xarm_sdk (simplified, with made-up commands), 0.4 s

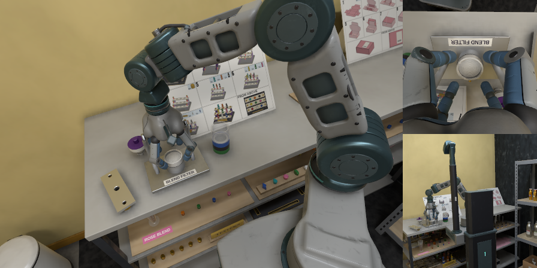R 409 256 79, 0 0 -100, 57 82 0, 73, tips 0 -46 157, 46 0 158, 0 46 158, -46 0 157. Base. Camera -35 208 553, 72 -7 -69, -20 -97 -11
arm.set_servo_cartesian([409.2, 256.3, 79.4, -179.9, -0.2, 145.6])
arm.set_gripper_position(387)
arm.move_thumb(0.0, -45.9, 157.3)
arm.move_index(45.8, 0.0, 157.6)
arm.move_middle(0.0, 46.2, 157.6)
arm.move_ring(-46.2, 0.0, 157.4)
base.move(0.0, 0.0, 0.0)

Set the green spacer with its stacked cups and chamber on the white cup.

arm.set_servo_cartesian([409.2, 256.1, 166.2, -179.8, -0.2, 145.6])
arm.set_gripper_position(388)
arm.move_thumb(0.0, -46.7, 157.3)
arm.move_middle(0.0, 46.3, 157.5)
arm.move_ring(-46.7, 0.0, 157.3)
base.move(0.1, 0.0, 0.0)
